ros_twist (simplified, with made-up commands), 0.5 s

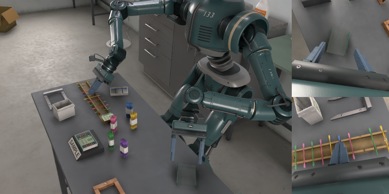R 588 -118 31, 64 0 -77, -1 -100 -1, 0. L 467 432 50, 40 50 -77, 81 -59 3, 78. Base. Camera 920 930 734, -42 -71 -56, -87 49 3

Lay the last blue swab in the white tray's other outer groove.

right_twist: {linear: {x: -0.080, y: 0.026, z: 0.036}, angular: {x: 0.27, y: -0.05, z: -0.26}}
right_gripper: {position: 0.000}
left_twist: {linear: {x: 0.000, y: 0.000, z: 0.000}, angular: {x: 0.00, y: 0.00, z: 0.00}}
left_gripper: {position: 0.078}
cmd_vel: {linear: {x: 0.000, y: 0.000}, angular: {z: 0.000}}
